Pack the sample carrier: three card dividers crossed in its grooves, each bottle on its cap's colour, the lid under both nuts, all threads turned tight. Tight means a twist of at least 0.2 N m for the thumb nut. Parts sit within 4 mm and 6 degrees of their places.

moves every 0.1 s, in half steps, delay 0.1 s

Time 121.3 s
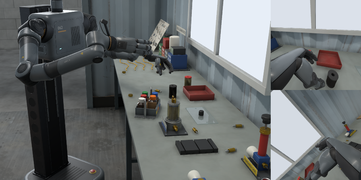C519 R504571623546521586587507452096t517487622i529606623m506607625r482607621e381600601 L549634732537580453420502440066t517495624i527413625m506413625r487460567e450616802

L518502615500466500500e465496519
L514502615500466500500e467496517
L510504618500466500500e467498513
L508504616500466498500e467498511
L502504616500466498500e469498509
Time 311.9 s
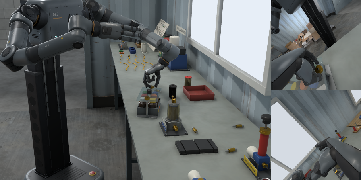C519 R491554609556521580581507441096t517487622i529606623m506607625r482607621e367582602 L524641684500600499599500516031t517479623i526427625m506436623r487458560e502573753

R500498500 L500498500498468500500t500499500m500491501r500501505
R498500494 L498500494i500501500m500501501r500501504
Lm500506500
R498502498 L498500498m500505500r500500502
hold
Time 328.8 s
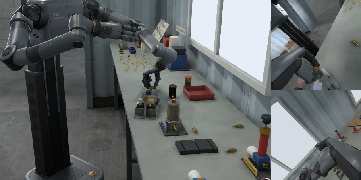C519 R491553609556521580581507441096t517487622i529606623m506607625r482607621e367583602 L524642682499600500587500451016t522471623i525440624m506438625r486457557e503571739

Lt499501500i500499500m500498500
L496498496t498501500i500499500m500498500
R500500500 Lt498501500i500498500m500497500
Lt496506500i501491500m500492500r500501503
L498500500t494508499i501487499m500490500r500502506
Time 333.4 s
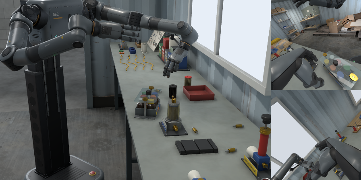C519 R491553609556521580581507441096t517487622i529606623m506607625r482607621e367583602 L546613656476596511542500591060t517492624i527415625m506415625r487460566e504557728

L528464500501444508500
L527462508499444508500
L525462516499444508500
L520462522499444508500
L514464529497442508500
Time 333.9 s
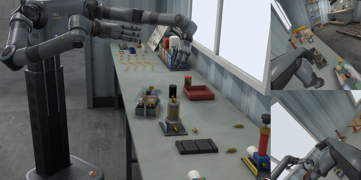C519 R491553609556521580581507441096t517487622i529606623m506607625r482607621e367582602 L554603656466594496490500599060t517492624i527415625m506415625r487460566e508554745

L513466535497442508500e494468593
L509468537495444508500e489464585
L505470540495444508500e483464582
L503472542495444508500e478460574
L502474544493444507500e476458568
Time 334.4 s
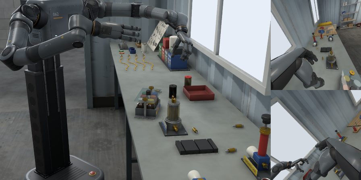C519 R491553609556521580581507441096t517487622i529606623m506607625r482607621e367582602 L557594665466591474440501580060t517492624i527415625m506415625r487460566e505546769

L498476544491444507500
L496478545491444507500
L496476545490444505500
L494480545490444503500
L492480545490442503500
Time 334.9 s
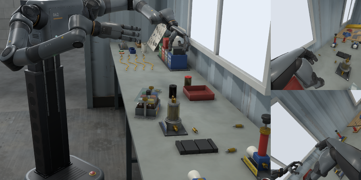C519 R491553609556521580581507442096t517487622i529606623m506607625r482607621e367583602 L557587677481586453408501538060t517492624i527415625m506415625r487460566e497535786

L492480545490442503500
L494480545490444501500
L494482543490446499500
L493486537490452499500
L493488531492458499500
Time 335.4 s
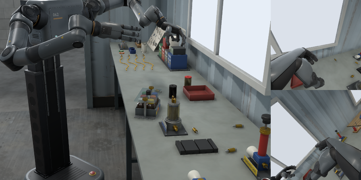C519 R491553609556521580581507441096t517487622i529606623m506607625r482607621e367583602 L556582689509581442401501486060t517492624i527415625m506415625r487460566e489529795

L496492522496470498500
L497494514498480500500
L499498508498490500500
hold
L500500500
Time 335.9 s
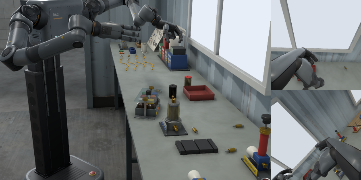C519 R491553609556521580581507441096t517487622i529606623m506607625r482607621e367583602 L555580694524578443408500462060t517492624i527415625m506415625r487460566e488528796

hold
hold
hold
hold
hold
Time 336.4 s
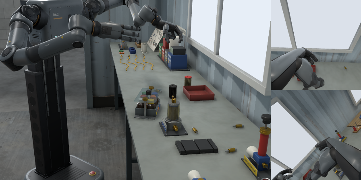C519 R491553609556521580581507441096t517487622i529606623m506607625r482607621e367583602 L555580694524578443408500462060t517492624i527415625m506415625r487460566e488528796

hold
hold
hold
hold
hold
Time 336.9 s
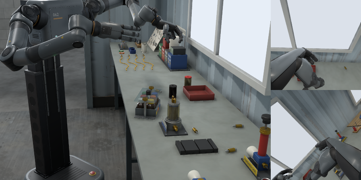C519 R491553609556521580581507441096t517487622i529606623m506607625r482607621e367583602 L555580694524578443408500462060t517492624i527415625m506415625r487460566e488528796

done
